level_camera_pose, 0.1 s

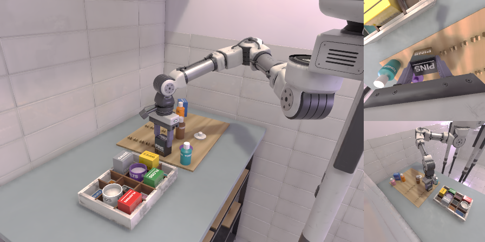R -44 498 838, 0 100 1, -76 0 64, 53. Base. Camera 562, 2 44 90, 100 -6 0
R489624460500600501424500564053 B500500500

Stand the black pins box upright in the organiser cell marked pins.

R489617459500600501423500564043
